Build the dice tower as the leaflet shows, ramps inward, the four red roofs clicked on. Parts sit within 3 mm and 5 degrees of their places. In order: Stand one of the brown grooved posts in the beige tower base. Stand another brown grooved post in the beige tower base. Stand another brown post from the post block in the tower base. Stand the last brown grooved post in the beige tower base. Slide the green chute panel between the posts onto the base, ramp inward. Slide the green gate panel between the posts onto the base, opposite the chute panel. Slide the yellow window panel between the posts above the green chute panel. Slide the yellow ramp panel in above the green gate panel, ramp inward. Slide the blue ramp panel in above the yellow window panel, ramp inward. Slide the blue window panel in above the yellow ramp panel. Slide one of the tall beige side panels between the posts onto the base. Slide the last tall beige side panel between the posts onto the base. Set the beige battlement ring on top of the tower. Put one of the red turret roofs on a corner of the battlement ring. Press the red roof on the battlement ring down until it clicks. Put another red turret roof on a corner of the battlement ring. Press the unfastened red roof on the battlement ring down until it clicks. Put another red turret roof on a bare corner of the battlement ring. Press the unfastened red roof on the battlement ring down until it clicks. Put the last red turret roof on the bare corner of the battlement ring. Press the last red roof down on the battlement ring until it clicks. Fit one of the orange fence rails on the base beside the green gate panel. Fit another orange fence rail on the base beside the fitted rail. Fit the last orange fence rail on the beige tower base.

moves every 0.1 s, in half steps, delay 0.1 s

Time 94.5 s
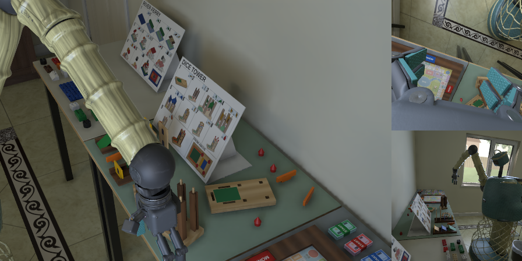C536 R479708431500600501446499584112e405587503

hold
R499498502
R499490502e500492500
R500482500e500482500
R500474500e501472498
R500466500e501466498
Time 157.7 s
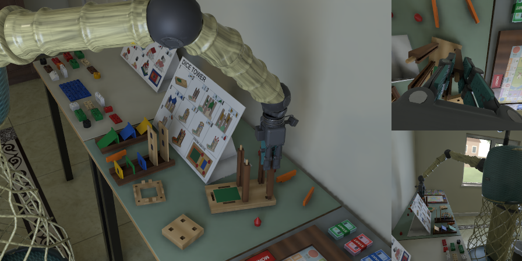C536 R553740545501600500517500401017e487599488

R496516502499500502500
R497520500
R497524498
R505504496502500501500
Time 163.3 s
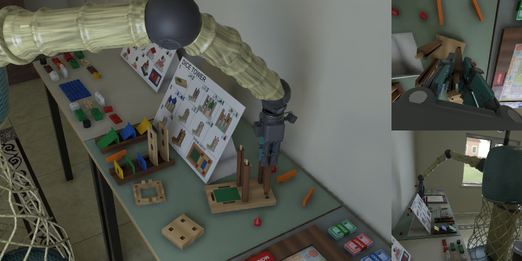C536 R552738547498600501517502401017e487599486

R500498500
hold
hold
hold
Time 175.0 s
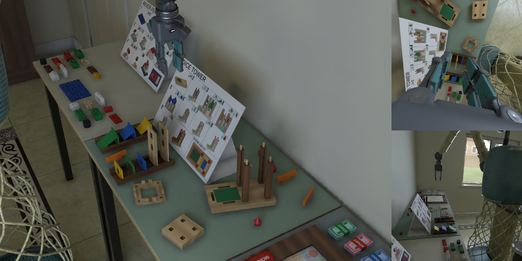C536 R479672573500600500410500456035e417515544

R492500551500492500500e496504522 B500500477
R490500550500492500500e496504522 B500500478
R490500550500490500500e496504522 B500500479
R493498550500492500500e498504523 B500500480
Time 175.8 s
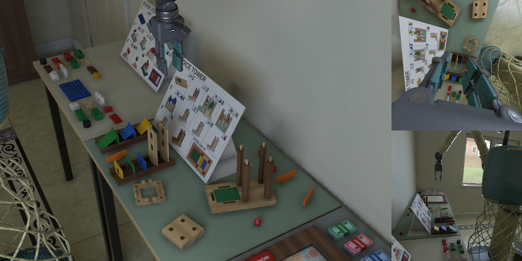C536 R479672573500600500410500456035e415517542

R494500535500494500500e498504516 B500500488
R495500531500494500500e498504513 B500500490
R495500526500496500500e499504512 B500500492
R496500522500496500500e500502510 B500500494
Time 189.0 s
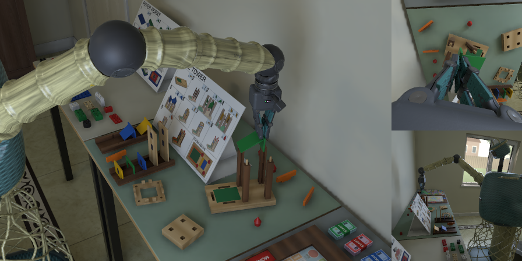C536 R549716552499600501402499482004e459613481

R515520516e513516522
Re504504508
R500500503
hold
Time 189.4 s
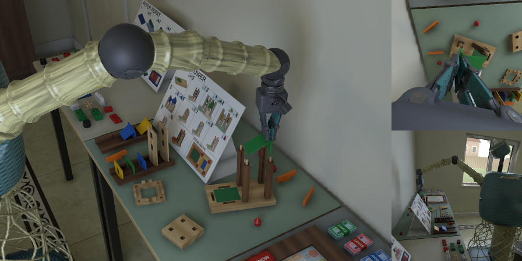C536 R552719555500600500401500483004e463618487

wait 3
R499498502
R499498502
hold
hold
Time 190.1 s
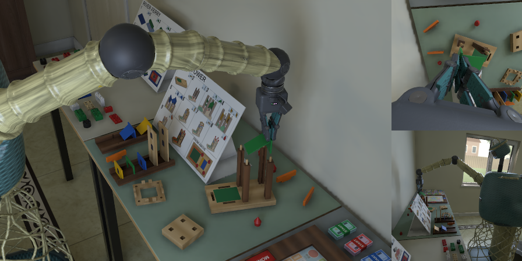C536 R552720555500600500401500483004e463618487

hold
R499502502502500501500
R497506500
R498506499
R498506499501498498500
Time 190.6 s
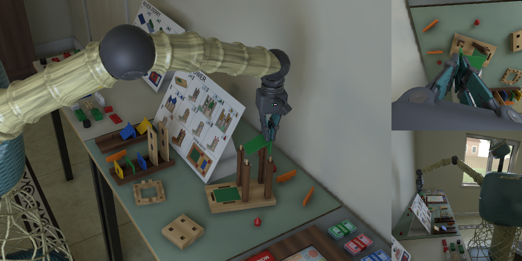C536 R552720555500600501401500483004e463618487

R499508502
R499508502
R500508500
R500510500
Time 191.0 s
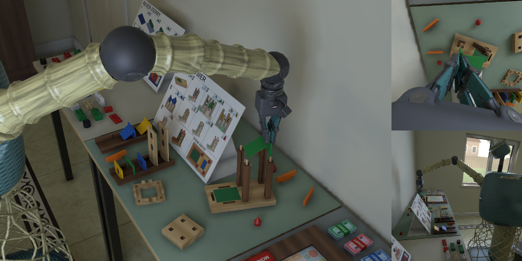C536 R552722555501600502402501482004e464619486

R499510502
R499508502
R499508502
R497508500
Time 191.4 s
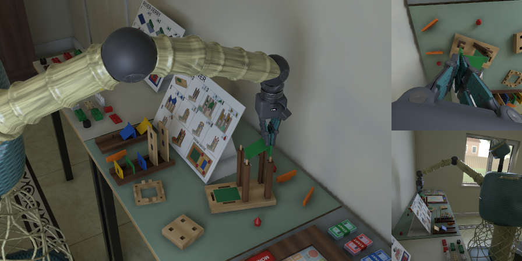C536 R552724555500600502402501482004e464620487

R498510499
R500510500
R499508502
R499504502
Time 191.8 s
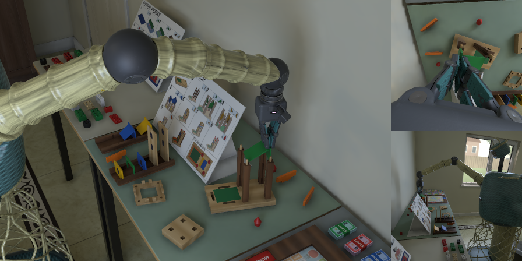C536 R552727555500600502402501482004e465620487

hold
hold
R499528502
R499558502
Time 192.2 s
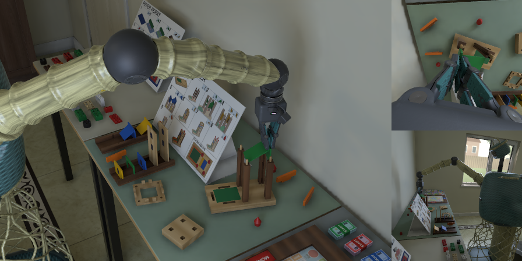C536 R552728555501600502402501482004e465621487

R502576501
R500578500
R497578500e521540508
R499578502e520542507
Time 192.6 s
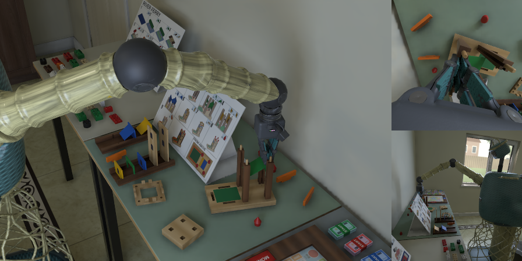C536 R552743555500600502402500482004e469627490

R500568500
R500552500
R497526500
hold
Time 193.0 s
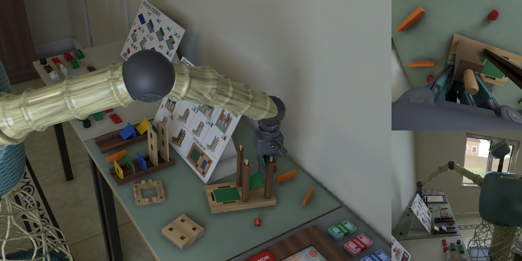C536 R552758555500600502402501482004e472635492

hold
R500498500
R500500500
hold
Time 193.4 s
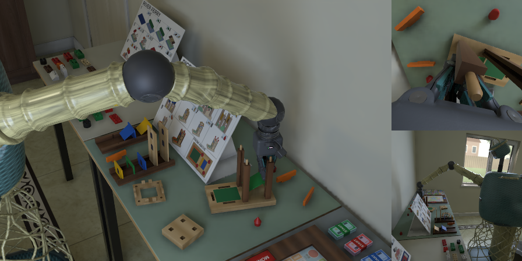C536 R552759555501600502402501482004e473635492

hold
R499498502500500500518
hold
hold
hold
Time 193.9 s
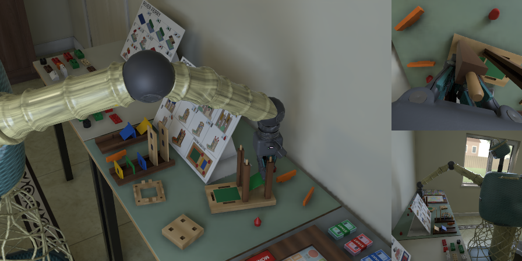C536 R552759555500600502402501482004e473635492

hold
hold
hold
hold
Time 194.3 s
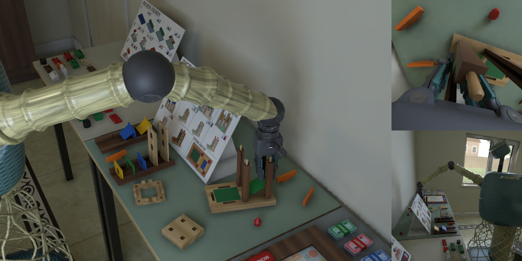C536 R552759555500600502402501482024e473636492

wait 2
R500474500
R500446500
R497420500
R499406502e479458482
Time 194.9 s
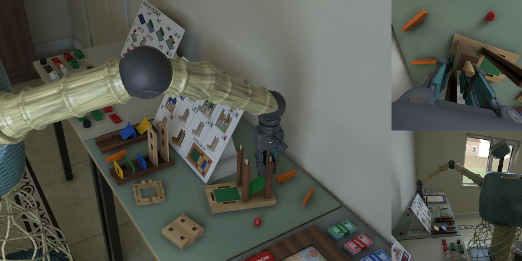C536 R552751555500600502402501482024e471632491

R500408500
R496420499
R474434495
R445446494500498500500
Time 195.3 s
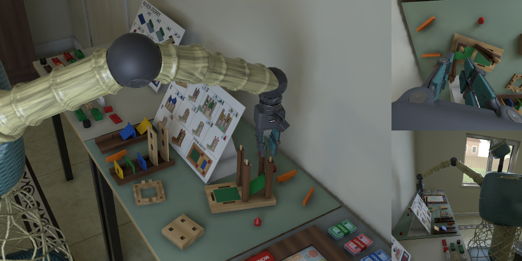C536 R551732555501600502402501482024e466623488

R410464501499494502500e461448462
R383482511499492502500e459448465
R373502521499490502500e459450475
R369512525499490502500e464456488
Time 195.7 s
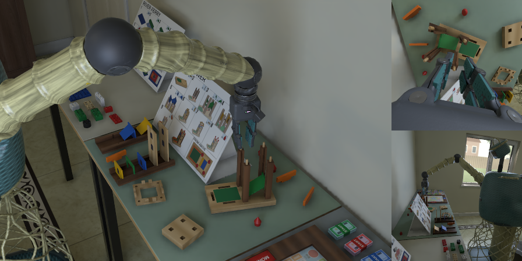C536 R533726555501600502402501478024e458611480

R369518530499490502500e470460497
R370522531499488502500
R372526532500488503500
R373530533500488503500
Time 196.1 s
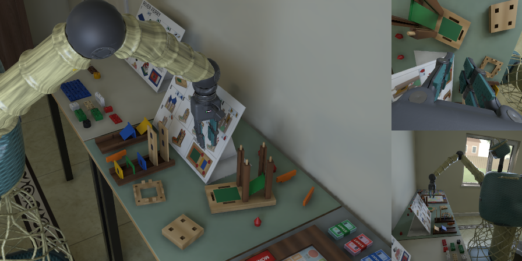C536 R501730562501600501405501469024e450602480

R375536535499488502500e487474538
R376538537499488502500
R379542540500488503500
R382544539502490501500
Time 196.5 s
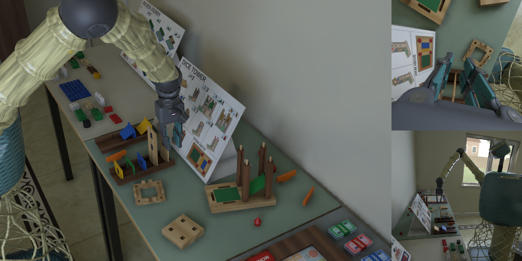C536 R477737568501600500408501462024e446595488

R383550541502490501500
R386556543499490502500e494492612
R398566544499490502500e494502630
R412570545500492503500
